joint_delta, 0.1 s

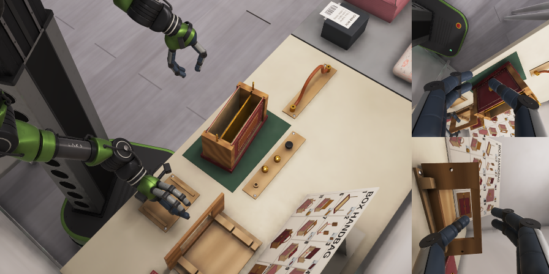R joints -33 -23 68 -78 -45 115, 379 -253 893, 92 -39 6, -3 8 100, 38, tips 0 -28 146, 12 27 146, -12 27 146. L joints -24 -41 119 -38 -40 -107, 294 161 954, 21 -20 -96, 91 40 12, 28, tips 0 23 145, 12 -22 146, -12 -22 146. Torso joints 835. Base. Camera 587 -662 2039, -15 48 -86, 97 23 -4

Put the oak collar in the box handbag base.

R523507482492514547500t500500500i500500501m500500501 L500500500500500500501t500499500i500500500m500500500
